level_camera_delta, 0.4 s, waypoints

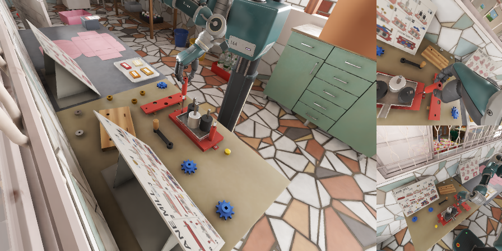R 31 392 654, -2 100 0, -92 -2 -40, 13, tips 15 32 124, 24 60 125, 6 60 126, -10 43 56, -22 41 51. Base. Camera 592, 8 71 70, 99 -11 0

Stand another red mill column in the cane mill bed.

R500511502503500501487t501518494i498491497m500491496r500500500l501499501 B500501500
